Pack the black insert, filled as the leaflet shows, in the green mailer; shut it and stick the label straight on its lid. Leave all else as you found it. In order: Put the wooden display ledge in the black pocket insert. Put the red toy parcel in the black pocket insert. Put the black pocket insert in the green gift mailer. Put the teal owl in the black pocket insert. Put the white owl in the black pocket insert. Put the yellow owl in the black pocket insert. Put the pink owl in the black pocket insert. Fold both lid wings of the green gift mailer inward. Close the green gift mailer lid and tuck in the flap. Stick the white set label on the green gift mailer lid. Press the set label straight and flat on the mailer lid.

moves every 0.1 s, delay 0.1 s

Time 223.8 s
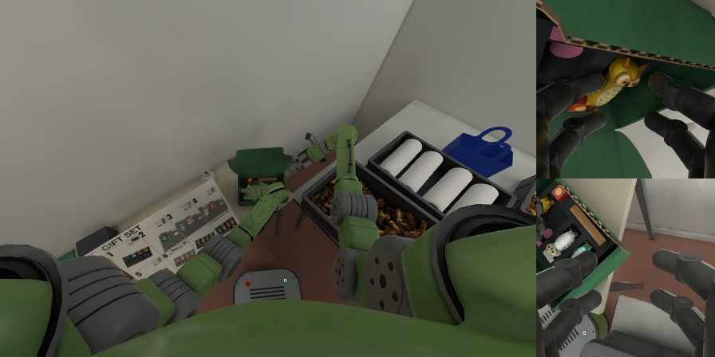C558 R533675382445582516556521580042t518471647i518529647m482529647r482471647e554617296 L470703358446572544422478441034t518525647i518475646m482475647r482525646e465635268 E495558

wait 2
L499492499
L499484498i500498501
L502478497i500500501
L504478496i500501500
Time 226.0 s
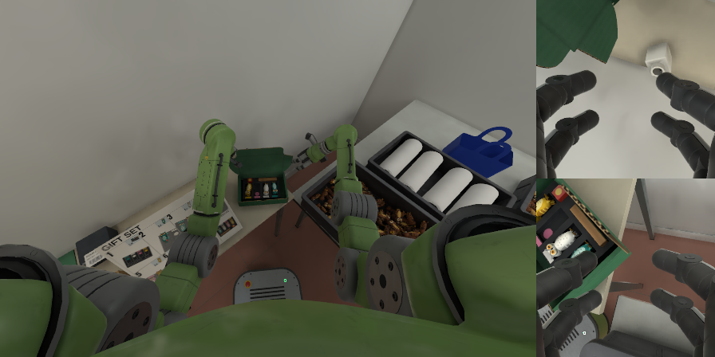C558 R533675382445582516556521580042t518471647i518529647m482529647r482471647e554617296 L443643362483590539441523422046t518531647i518469647m482469647r482531646e448620268 E495558

L439484485499495490500
L438490482499496490500
L439497478498496491500
L440502474498497491500
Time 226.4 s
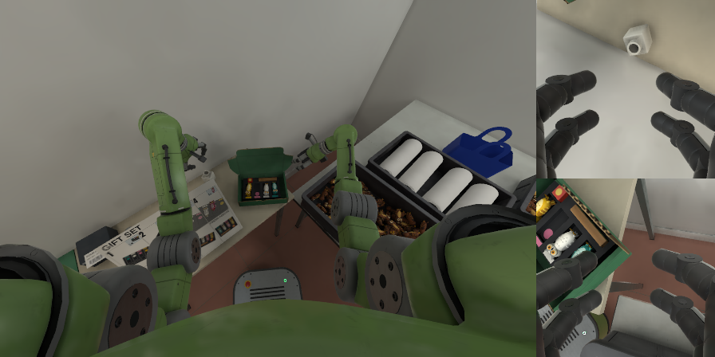C558 R533675382445582516556521580042t518471647i518529647m482529647r482471647e554617296 L418638355495593538450530419046t518531647i518469647m482469647r482531646e438616266 E495558

L442507471498497492500
L443510469498497493500
L446513467497497494500
L448515464497498494500
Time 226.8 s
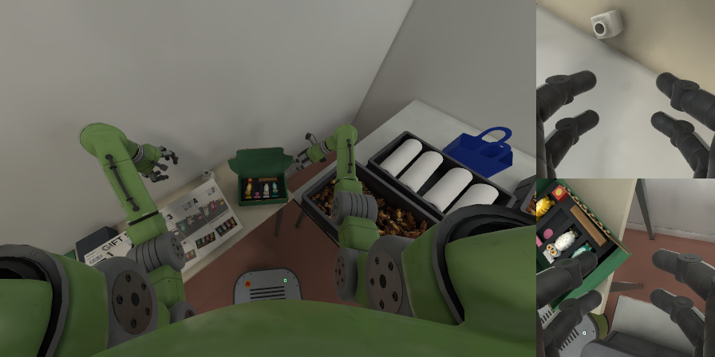C558 R533675382445582516556521580042t518471647i518529647m482529647r482471647e554617296 L395641343505594535457533416046t518531647i518469647m482469647r482531646e430615263 E495558

L452518462497498494500
L454520459497498495500
L457522457496498495500
L460522455496498496500
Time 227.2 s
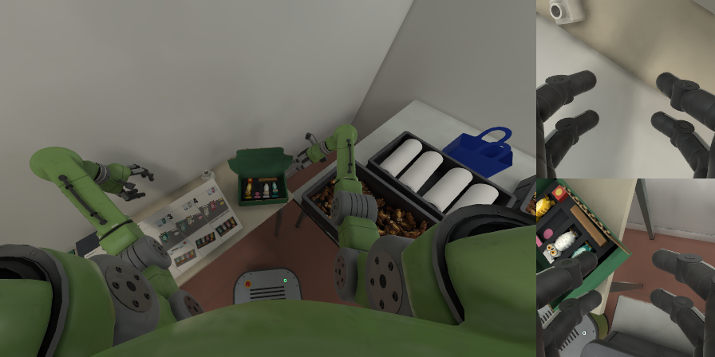C558 R533675382445582516556521580042t518471647i518529647m482529647r482471647e554617296 L375649327512594531463534414046t518531647i518469647m482469647r482531646e422615260 E495558

L464523453496498496500
L467525451496499496500
L471525449495499497500
L475526447495499497500
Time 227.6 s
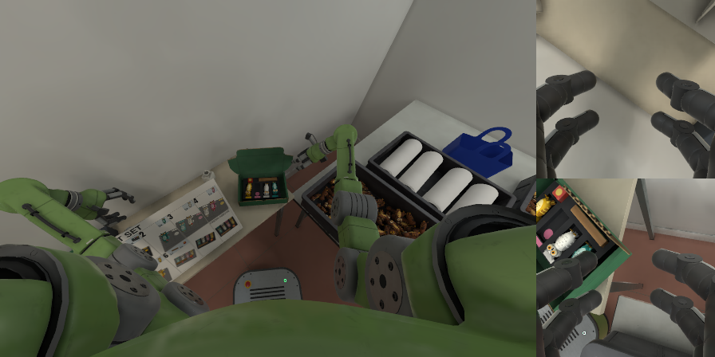C558 R533675382445582516556521580042t518471647i518529647m482529647r482471647e554617296 L360659307519595527467532411046t518531647i518469647m482469647r482531646e415615255 E495558

L479525445495499498500
L483525444494499498500
L488525442494500499500
L492524442494500499500
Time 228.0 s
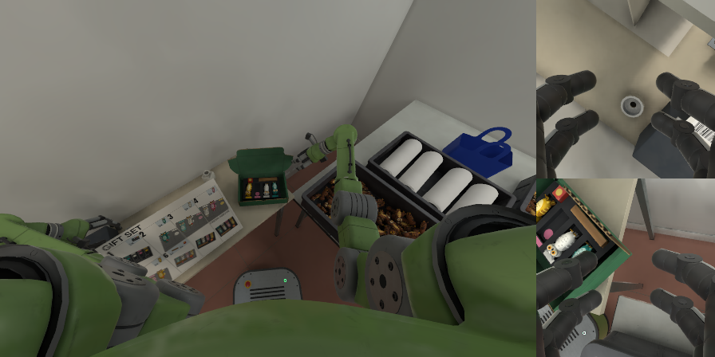C558 R533675382445582516556521580042t518471647i518529647m482529647r482471647e554617296 L352670284523595520469527409046t518531647i518469647m482469647r482531646e412618249 E495558

L498522441493500500500
L503521440492500500500
L508520440491500501500
L512517442490500503500
